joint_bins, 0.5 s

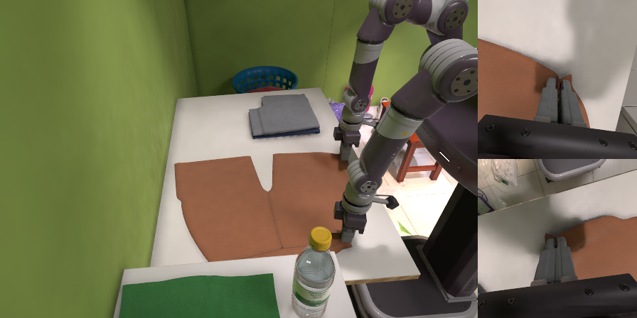R joints -9 25 38 115 2 2 11, 329 -146 39, 0 0 -100, 7 100 0, 4. L joints -2 32 35 96 1 15 -13, 418 176 32, 1 0 -100, 25 97 0, 8. Torso joints 700. Base. Camera 702 698 776, -1 -76 -65, -100 5 -5

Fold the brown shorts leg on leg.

129 113 114 129 116 151 136 0 129 119 121 128 134 138 124 18 128 128 128 128
